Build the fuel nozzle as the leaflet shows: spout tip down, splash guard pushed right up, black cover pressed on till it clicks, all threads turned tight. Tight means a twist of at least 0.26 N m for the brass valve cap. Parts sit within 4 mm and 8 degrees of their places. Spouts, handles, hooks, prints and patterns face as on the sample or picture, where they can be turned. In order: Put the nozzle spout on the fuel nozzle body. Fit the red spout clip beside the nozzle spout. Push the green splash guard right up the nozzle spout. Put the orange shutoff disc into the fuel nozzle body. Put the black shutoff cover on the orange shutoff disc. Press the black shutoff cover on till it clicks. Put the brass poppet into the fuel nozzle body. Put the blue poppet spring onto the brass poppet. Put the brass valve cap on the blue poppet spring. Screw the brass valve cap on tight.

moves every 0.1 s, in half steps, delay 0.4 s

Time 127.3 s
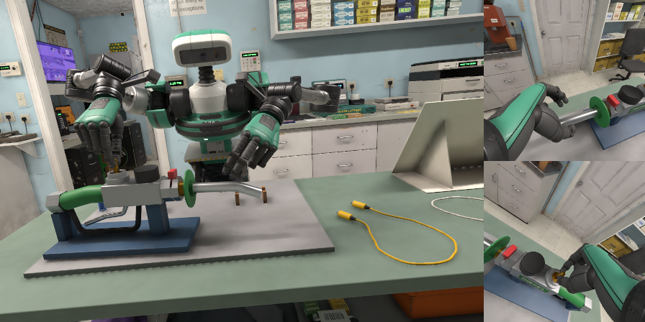C515 R428531390501600496497496400000t515537625i516557625m507545563r490543556l478542551e370488480 L490540389440580497504507600046t515484624i524422625m506422625r490460566l479461560e567514485

hold
hold
R501498501
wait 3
Rt501507498i501494498
Rt501500500i500499500
R500500500t500499500i500501500
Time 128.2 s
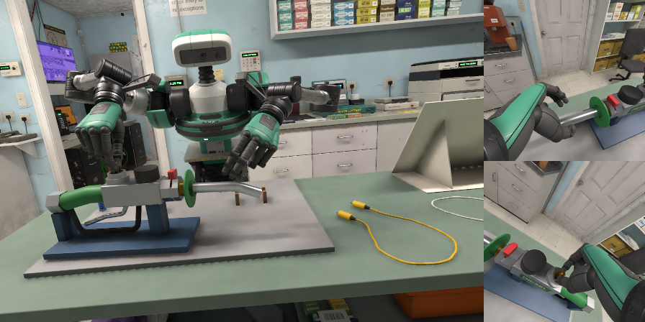C515 R428532390501600496497496400000t515537625i516557625m507545563r490543556l478542551e369488480 L490540389440580497504507600046t515484624i524422625m506422625r490460566l479461560e567514485

R500496500t500498500i500501500
R499480501t500498500i500502500
R496460507t500497500i500502500
R476454529t500492500i499508500m500498503r500498503l500499503
R451464556t500487500i499513500m500499504r501497504e446488548
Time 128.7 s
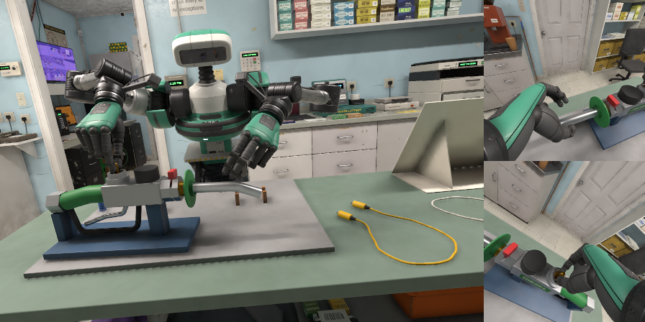C515 R428532390501600496497496400002t515535625i516559626m507545563r490543556l478542551e370488480 L490540389440580497504507600046t515484624i524422625m506422625r490460566l479461560e567514485

R433496574503500500500t500484500i499516500m499499507r500498506l501498506e429500562
R427528580t500489499r500500504l501500503
R429554579m500500506r500500503l500500503
R433566577i500501500m500500504r500500502l500500502
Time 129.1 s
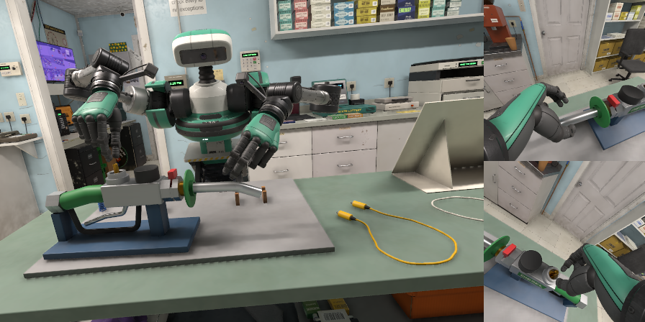C515 R424525396501600496497496400013t515527625i515567626m507544566r490541559l478541553e364486485 L490540389440580497504507600046t515484624i524422625m506422625r490460566l479461560e567514485

R437574573503500500500t500499500m500500503r500500502
R439574572504500501500r500500502
R439574572r500500502l501500501
R439574572
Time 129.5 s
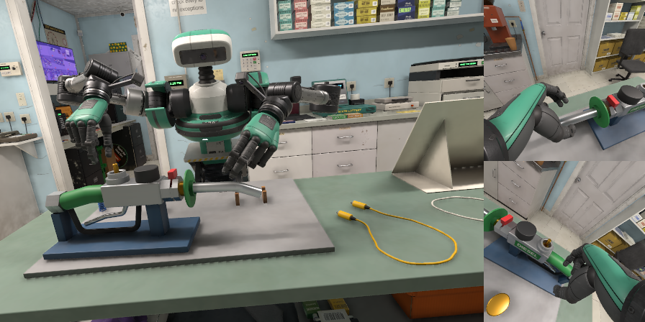C515 R409534411501600497497497400029t515517624i515578626m506544573r490540563l478540557e349492499 L490540389440580497504507600046t515484624i524422625m506422625r490460566l479461560e567514485

R440570567503500500500
R446564562l500499501
R457550548
R471534534501500501500
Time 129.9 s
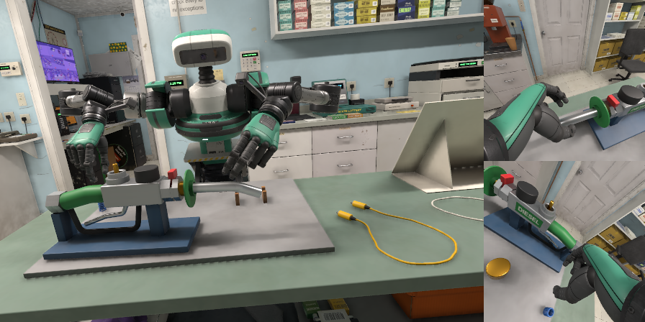C515 R397549426501600498497498400030t515516624i515578626m506544574r490540566l479540559e339503515 L490540389440580497504507600046t515484624i524422625m506422625r490460566l479461560e567514485

R486516517
hold
hold
hold
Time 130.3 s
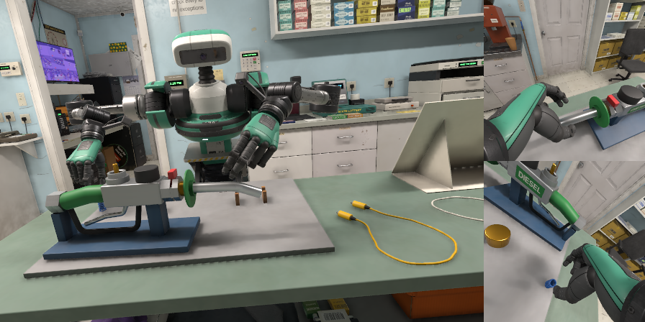C515 R388560436501600499497499400030t515516624i515578626m506544574r490540566l478539560e336510529 L490540389440580497504507600046t515484624i524422625m506422625r490460566l479461560e567514485

R501512499t500505500i500494500
R504526499
R503536500503500500500t500505500i500493500
R503536500t500504500i500493500
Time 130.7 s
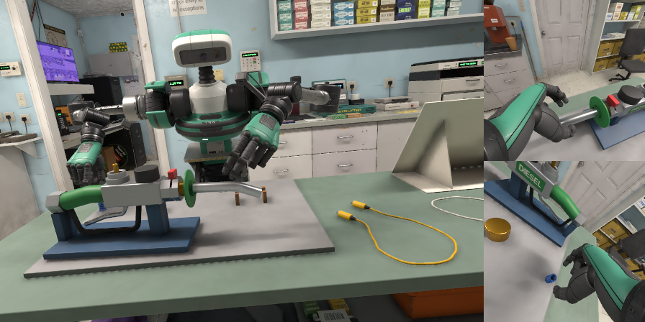C515 R387560436500600500497500400030t515516624i515578626m506544574r490540566l478539560e336510530 L490540389440580497504507600046t515484624i524422625m506422625r490460566l479461560e567514485

R500532500t500504500i500493500
R500528500t500504500i500493499
R500516500t500504500i501493500
Rt500504500i501494500
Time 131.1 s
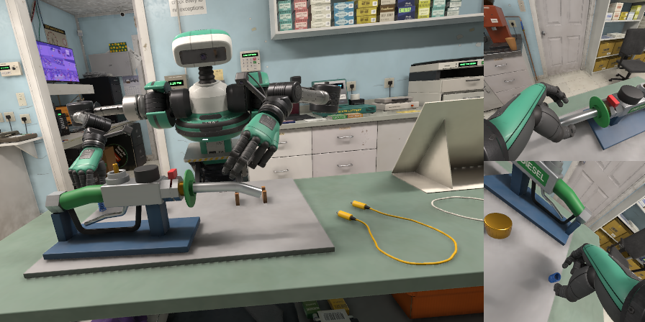C515 R388567436500600501497501400020t515521624i515570626m506544574r490540566l478539560e336510529 L490540389440580497504507600046t515484624i524422625m506422625r490460566l479461560e567514485

Rt500505500i501495500
Rt500505500i501494500
Rt500505500i500494500
Rt500504499i500495498
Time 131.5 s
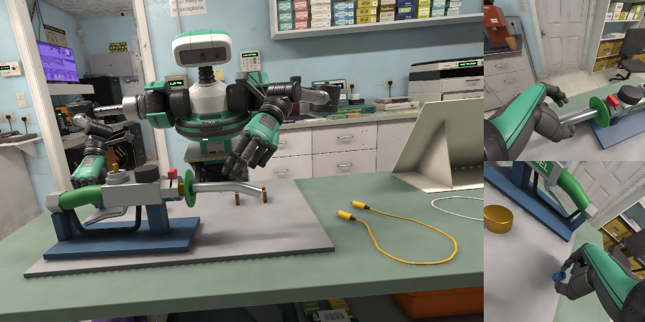C515 R388571436500600501497501400011t515526624i516561626m506544574r490540566l478539560e336511528 L490540389440580497504507600046t515484624i524422625m506422625r490460566l479461560e567514485

Rt501509497i501491496m500500497r500500497l501501498
Rt501514496i502487495
Ri502488495m500500497r500500497l501500497
Rt501514496i502487495m500500497r500500497l500500498
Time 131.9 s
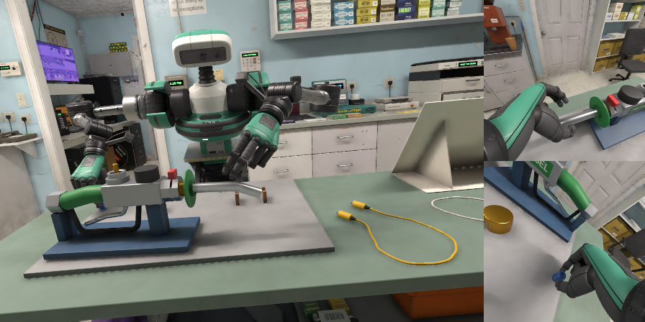C515 R388570436500600501497501400008t515528625i516558626m506544574r490540566l478539560e336511528 L490540389440580497504507600046t515484624i524422625m506422625r490460566l479461560e567514485

Rm500500497l500500498
Rm500500497r500500497l500500498
hold
Ri502487496m500500497r500501497l501501498
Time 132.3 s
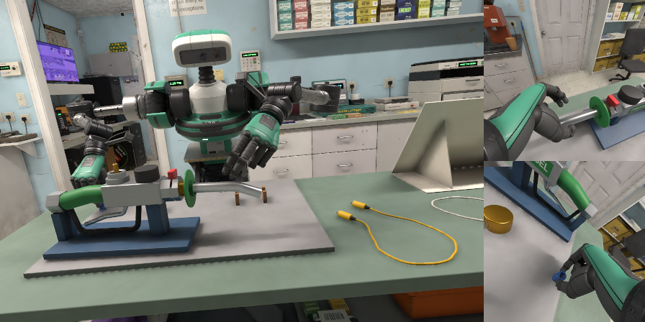C515 R388571436500600501497501400006t515529624i516557625m506544570r490540562l479539557e336511528 L490540389440580497504507600046t515484624i524422625m506422625r490460566l479461560e567514485

hold
R500492500m500500497r500501498l500501498
R500484500
R500470500m500501497r500501498l500501498
R503458497
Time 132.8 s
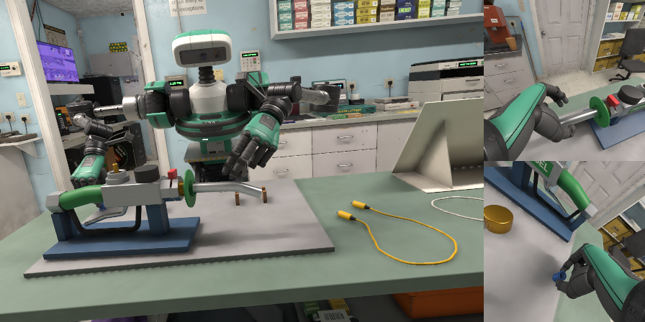C515 R388571436500600501497501400006t515530624i516558626m506544567r490541559l479540554e336511528 L490540389440580497504507600046t515484624i524422625m506422625r490460566l479461560e567514485

R517442483
R533432465t502513497r499501499l500500499
R546430447e518458427 Le500500500
R554432438e526448415
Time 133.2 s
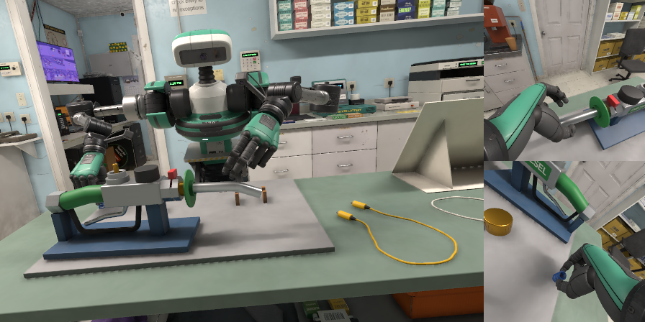C515 R388567436500600501497501400007t515530624i516558626m506545563r490542557l479541552e336510529 L490540389440580497504507600046t515484624i524422625m506422625r490460566l479461560e567514485

R559432434e535446415
R560434435e540452418
R557434435e546454424
R557432435497498500500e552454430
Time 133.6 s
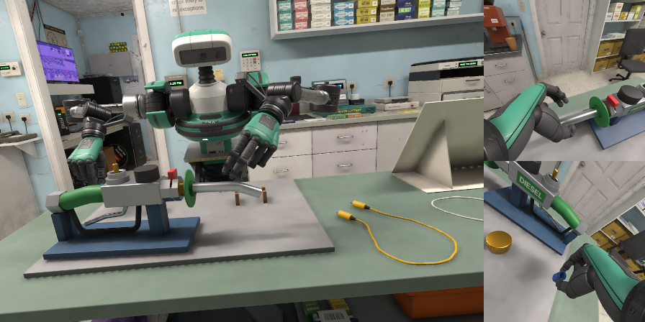C515 R395553428500600501497501400007t515529624i516558626m506545563r490543556l478542551e339503515 L490540389440580497504507600046t515484624i524422625m506422625r490460566l479461560e567514485

R557434435
R559434434
R559436434
R559438434
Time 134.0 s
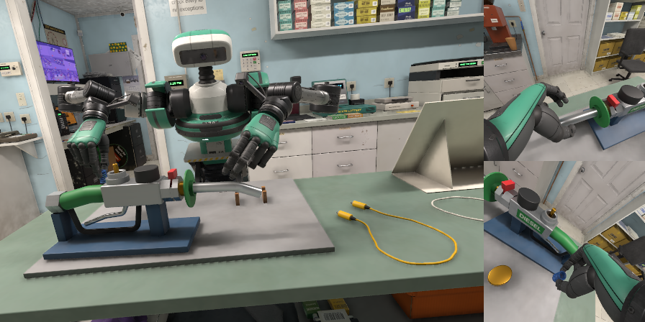C515 R406540415500600501497501400007t515529624i516558626m506545563r490543556l478542551e348493500 L490540389440580497504507600046t515484624i524422625m506422625r490460566l479461560e567514485

R556444437
R551454441
R539478456e553488468
R526502472e536492479
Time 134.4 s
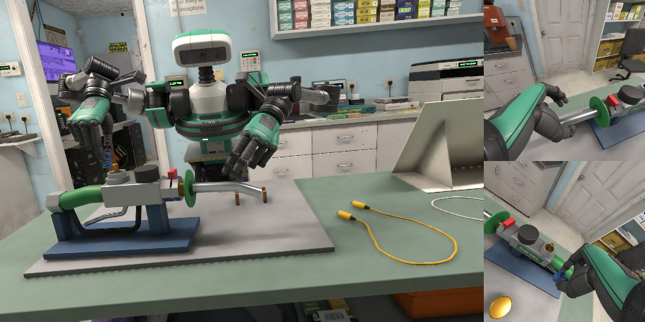C515 R419527402500600501497501400007t515529624i516558626m506545563r490543556l478542551e362486487 L490540389440580497504507600046t515484624i524422625m506422625r490460566l479461560e567514485

R510510487
R501504496
hold
hold
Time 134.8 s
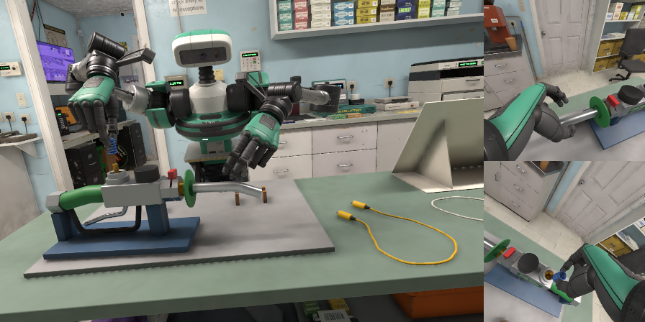C515 R428520391500600501497501400007t515529624i516558626m506545563r490543556l478542551e373483480 L490540389440580497504507600046t515484624i524422625m506422625r490460566l479461560e567515485

R497506500500500497500
R494512497500500494500
R493516499
R494518500
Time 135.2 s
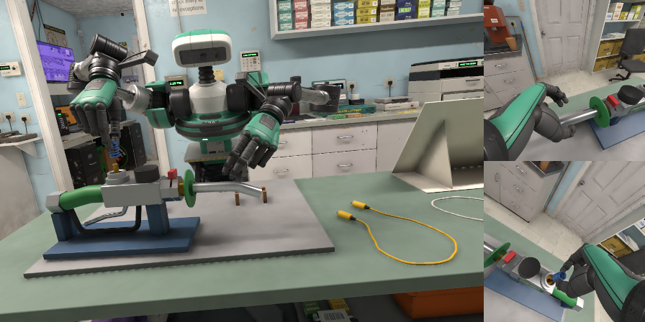C515 R429521390500600500497500400007t515529624i516558626m506545563r490543556l478542551e373483479 L490540389440580497504507600046t515484624i524422625m506422625r490460566l479461560e567514485

R497520500
R500524500
R500528500
R500530500
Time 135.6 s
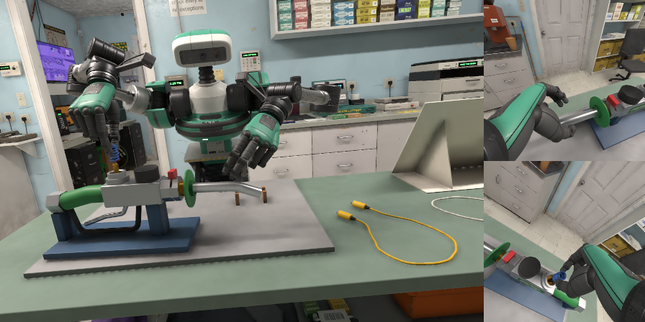C515 R428523390502600500498500400007t515529624i516558626m506545563r490543556l478542551e372485480 L490540389440580497504507600046t515484624i524422625m506422625r490460566l479461560e567514485

R500528500
R500524500
R499516501
hold
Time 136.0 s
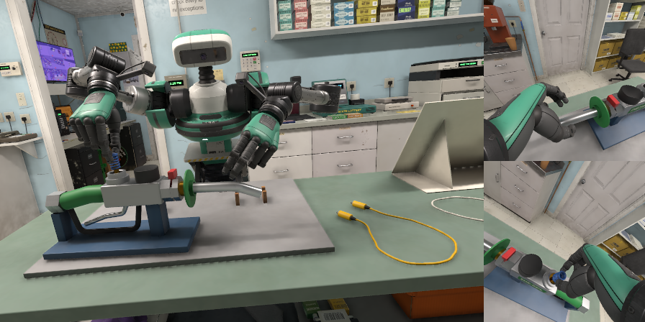C515 R428529389502600500497500400007t515529624i516558626m506545563r490543556l478542551e371487479 L490540389440580497504507600046t515484624i524422625m506422625r490460566l479461560e567514485

hold
hold
Rt501507498i501493498
R500504500t500501500i500501500
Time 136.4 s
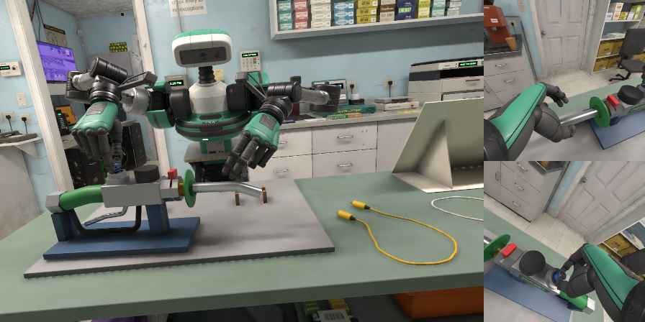C515 R428533389503600500497500400007t515529624i516558626m506545563r490543556l478542551e370488479 L490540389440580497504507600046t515484624i524422625m506422625r490460566l479461560e567514485

Rt500499500
R500502500t500499500i500502500
R500490500t500499500i499503500
R500474500t500498500i499504500
R500452500t500494500i499511500m500498503r500500503l500499503e507478504
R501440501t501496500i500509500m500499503r500499503
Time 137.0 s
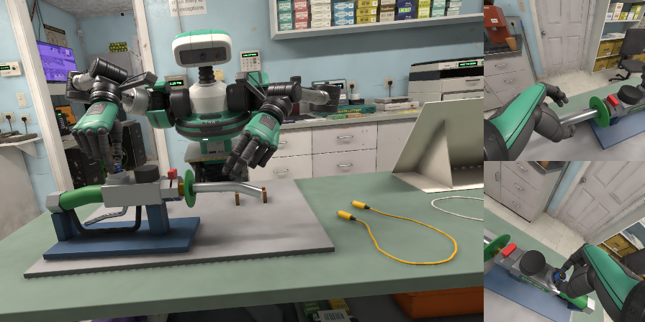C515 R428533389503600500497500400010t514527625i516558626m506545563r490543556l478542551e370489479 L490540389440580497504507600046t515484624i524422625m506422625r490460566l479461560e567514485

R501446501t501499500i500506500m500499507r500498507l501498506
R499464501t500502500r500499504l501499503
R497482500m500501505
Rm500501503r500500502l500500502
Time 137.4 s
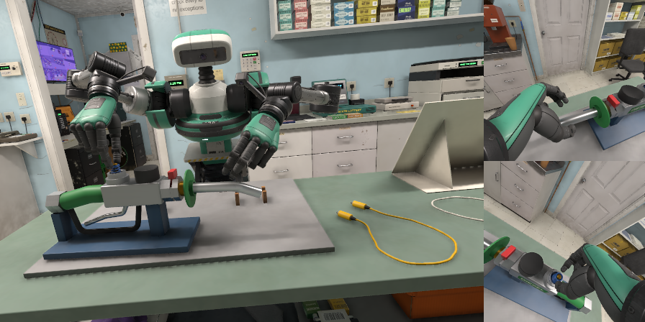C515 R428527389503600500497500400017t514523625i515566626m506544564r490542557l478541552e372485480 L490540389440580497504507600046t515484624i524422625m506422625r490460566l479461560e567514485

R500498500m500500502
Rm500500502r500500502
Rr500500502l501500501
Rt500496500i500505501m499500505
